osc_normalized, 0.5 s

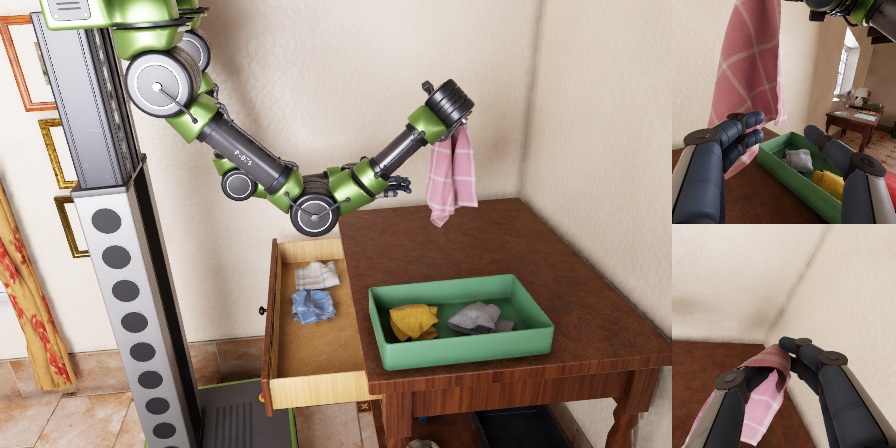R 719 -60 1238, 66 74 -14, 67 -49 56, 0, tips 0 -4 145, 12 3 147, -12 3 147. L 591 1 1028, 62 -77 13, -78 -63 0, 43, tips 0 31 145, 12 -30 147, -12 -30 147. Base. Camera 249 -1213 1542, 12 89 -43, 99 -16 -5

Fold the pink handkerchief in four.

[0.000, 0.000, 0.000, 0.000, 0.000, 0.000, 1.00, 0.000, 0.000, 0.000, 0.000, 0.000, 0.000, 0.000, 0.000, 0.000, 0.000, 0.000, 0.000, 0.000, 0.000, 0.000, 0.30, 0.000, 0.000, 0.000, 0.000, 0.000, 0.000, 0.000, 0.000, 0.000, 0.000, 0.000, 0.000]
